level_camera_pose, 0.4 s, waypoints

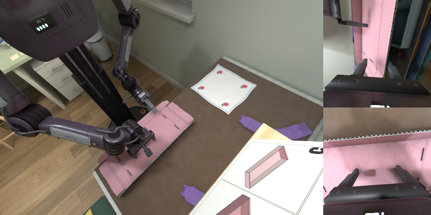R -183 710 223, 0 100 0, -72 0 -69, 109. L -142 711 423, 60 50 -62, -34 87 36, 57. Base. Camera 736, -12 84 53, 99 14 0
R454677306500600500428500431109 L465678356560550438466587536057 B500500500

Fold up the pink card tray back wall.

R454679306500600500428500431110 L465678356560550438465587536000
